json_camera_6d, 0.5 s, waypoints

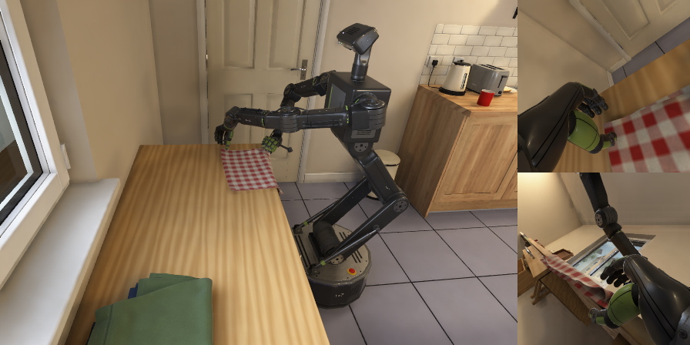R 45 -99 1716, -45 69 -56, 19 -54 -82, 54, tips 15 12 124, 21 82 125, 4 82 125, -13 83 122, -28 84 109. L -170 -142 1672, -19 87 45, 35 49 -80, 40, tips 15 -19 124, 21 -74 125, 4 -74 125, -13 -75 122, -27 -77 109. Base. Camera 1574, 5 -86 -51
{"right": {"position": [0.045, -0.099, 1.716], "rotation": [0.871, 0.478, -0.110, 0.192, -0.539, -0.820], "gripper": 0.054, "thumb": [0.015, 0.012, 0.124], "index": [0.021, 0.082, 0.125], "middle": [0.004, 0.082, 0.125], "ring": [-0.013, 0.083, 0.122], "little": [-0.028, 0.084, 0.109]}, "left": {"position": [-0.170, -0.142, 1.672], "rotation": [0.919, -0.006, 0.395, 0.348, 0.486, -0.802], "gripper": 0.040, "thumb": [0.015, -0.019, 0.124], "index": [0.021, -0.074, 0.125], "middle": [0.004, -0.074, 0.125], "ring": [-0.013, -0.075, 0.122], "little": [-0.027, -0.077, 0.109]}, "base": [0.000, 0.000, 0.000]}

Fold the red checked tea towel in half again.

{"right": {"position": [0.047, -0.103, 1.713], "rotation": [0.871, 0.478, -0.110, 0.192, -0.538, -0.821], "gripper": 0.047, "thumb": [0.016, 0.021, 0.124], "index": [0.021, 0.078, 0.125], "middle": [0.004, 0.080, 0.125], "ring": [-0.013, 0.080, 0.122], "little": [-0.028, 0.081, 0.109]}, "left": {"position": [-0.171, -0.138, 1.675], "rotation": [0.919, -0.006, 0.395, 0.348, 0.486, -0.802], "gripper": 0.040, "thumb": [0.015, -0.019, 0.124], "index": [0.021, -0.074, 0.125], "middle": [0.004, -0.075, 0.125], "ring": [-0.013, -0.075, 0.122], "little": [-0.027, -0.077, 0.109]}, "base": [0.000, 0.000, 0.000]}
